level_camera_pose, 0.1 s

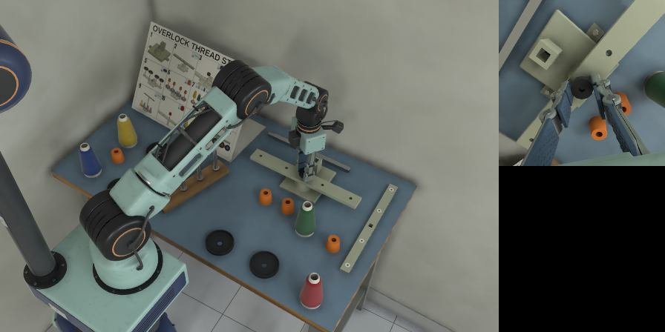R 149 1243 1064, 1 100 0, 37 0 -93, 30. Base. Camera 2083, -1 75 66, 100 1 0
R537811516501600500537500407030 B500500500

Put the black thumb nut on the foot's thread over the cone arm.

R537811516501600500488500401026
